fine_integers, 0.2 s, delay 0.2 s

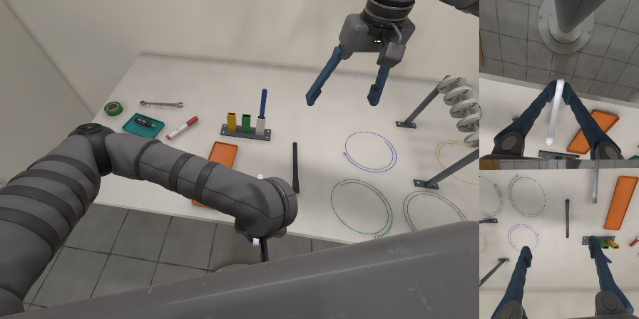R 419 -305 280, 0 0 -100, 19 98 0, 124. L 222 -82 35, 6 -2 -100, 28 96 0, 8. Camera 89 -13 613, 54 -10 -84, -18 -98 0
41870,-30517,28042,2969,31273,-9,12400,22151,-8155,3487,4427,30484,-201,841

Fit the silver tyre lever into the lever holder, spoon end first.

41866,-30528,28040,2970,31272,-8,12400,25091,-7939,9434,9812,27081,65,0
